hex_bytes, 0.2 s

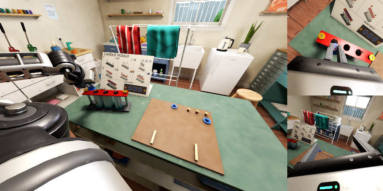R 354 5 74, -1 7 100, 91 -40 4, 110. L -287 276 448, -8 79 61, 99 0 13, 14. Base. Head 41 38. Camera 463, 0 61 79, 100 0 0

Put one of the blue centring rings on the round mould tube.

8008008008008008000008967F787C800800800FF3800800800800800
